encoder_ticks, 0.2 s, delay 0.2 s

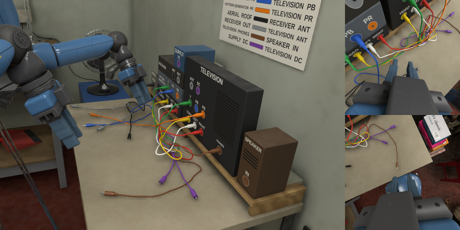R joints -50 -36 141 -23 -94 61, 257 -139 980, 41 -11 -91, -26 -96 0, 27. L joints 10 4 95 27 -83 -61, 527 192 910, 33 -40 -85, -78 -63 0, 27. Torso joints 785. Base. Camera 235 -730 1308, 36 83 -43, 92 -38 5
1483,1638,3656,1792,983,2745,27,2161,2088,3130,2356,1105,1359,27,785,0,0,2048

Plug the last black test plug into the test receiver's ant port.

1483,1637,3656,1792,983,2746,27,2133,2128,3043,2336,986,1063,27,785,0,0,2048
